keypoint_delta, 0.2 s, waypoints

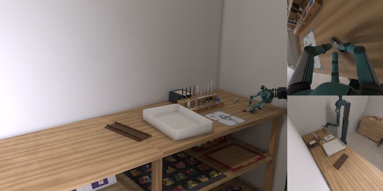R 705 708 2020, -65 72 25, 67 69 -26, 23, tips 0 -19 152, 17 10 152, -17 10 153. Base. Camera 747, 0 30 95, 100 0 0

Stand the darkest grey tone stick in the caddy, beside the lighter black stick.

R500501500497497501503503499t500500500i499500500m500500499 B500500500
